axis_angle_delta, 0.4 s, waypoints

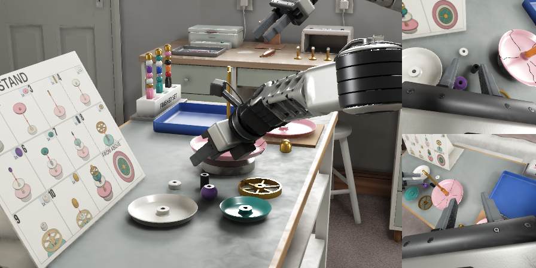R 505 -296 270, 64 42 -64, 55 -83 0, 46. L 573 72 84, 64 -42 -64, -55 -83 0, 39. Base. Camera 352 1195 484, 19 -94 -30, -98 -20 0

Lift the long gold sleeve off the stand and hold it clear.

right position: 0.0 0.0 0.0
left position: -4.1 -14.7 4.3; rotation: 0.01 0.01 -1.00 15.1
base: 0.0 0.0 0.0
